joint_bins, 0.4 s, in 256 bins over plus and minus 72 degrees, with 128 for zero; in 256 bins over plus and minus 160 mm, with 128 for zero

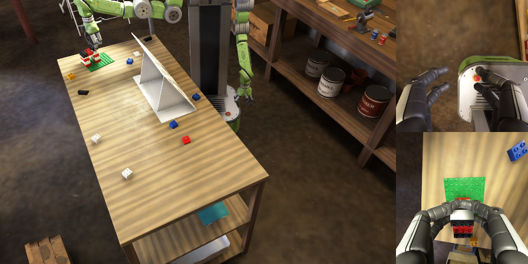R joints 77 13 82 15 124 142 9, 193 -686 905, -1 0 -100, 78 62 -1, 0, tips 18 -9 141, 18 2 138, -18 28 147, -18 -29 146. L joints 3 -22 3 79 160 72 -113, 249 206 442, 0 0 -100, 0 -100 0, 49, tips 18 33 146, 18 -33 146, -18 -33 146, -18 33 146. Torso joints 615. Base. Camera 1822 -158 1865, -68 2 -73, 5 100 -2

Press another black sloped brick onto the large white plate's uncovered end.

128 127 126 130 129 126 129 41 128 120 131 128 138 132 128 140 134 128 116 134 128 128 128 128 128 128 128 101 128 128 128 128 128 128 128 128 128 128 128 128 128 128 128 128
